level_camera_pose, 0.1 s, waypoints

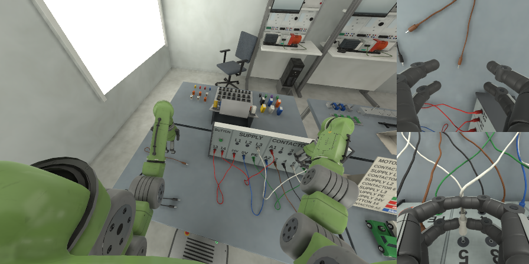R 553 648 310, -5 98 -20, -97 0 23, 0, tips 19 -7 129, 18 4 128, -18 11 131, -18 -12 132. L -143 613 417, 0 100 0, 14 0 99, 68, tips 18 42 144, 18 -42 144, -18 -42 144, -18 42 144. Base. Head 14 50. Camera 1664, 0 77 64, 100 0 0
R638662327495598480403500523000t500500500i500500500m500500500r500500500 L464653354500600500514500599068t500500500i500500500m500500500r500500500 B500500500 E500500

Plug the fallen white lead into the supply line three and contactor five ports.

R639665330495598480403500524000t500506495i500491494m500482490r500519489 L464653354499600500515500599068
